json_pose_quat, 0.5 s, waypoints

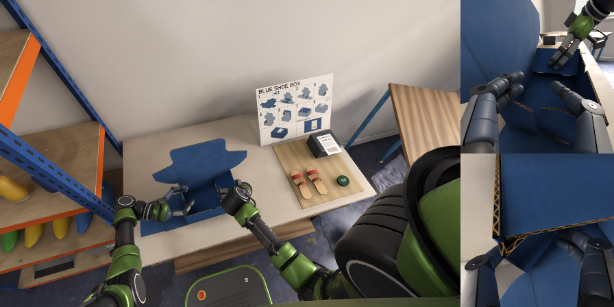R 479 -124 68, 56 24 -80, -15 97 19, 63, tips 0 -40 146, 12 39 147, -12 39 146. L 479 53 101, 33 -93 -18, -94 -30 -16, 42, tips 0 30 145, 12 -29 147, -12 -29 146. Base. Head -16 56. Camera 97 -20 928, 54 -15 -83, -28 -96 0
{"right": {"position": [0.479, -0.124, 0.068], "rotation": [0.298, -0.043, 0.947, 0.113], "gripper": 0.063, "thumb": [0.000, -0.040, 0.146], "index": [0.012, 0.039, 0.147], "middle": [-0.012, 0.039, 0.146]}, "left": {"position": [0.479, 0.053, 0.101], "rotation": [0.326, 0.590, -0.492, 0.551], "gripper": 0.042, "thumb": [0.000, 0.030, 0.145], "index": [0.012, -0.029, 0.147], "middle": [-0.012, -0.029, 0.146]}, "base": [0.000, 0.000, 0.000], "head": [-0.281, 0.977]}

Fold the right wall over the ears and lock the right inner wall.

{"right": {"position": [0.480, -0.124, 0.066], "gripper": 0.061, "thumb": [0.000, -0.039, 0.145], "index": [0.012, 0.038, 0.147]}, "left": {"position": [0.477, 0.051, 0.095], "rotation": [0.329, 0.588, -0.484, 0.558], "thumb": [0.000, 0.031, 0.146], "middle": [-0.012, -0.027, 0.146]}, "head": [-0.279, 0.978]}
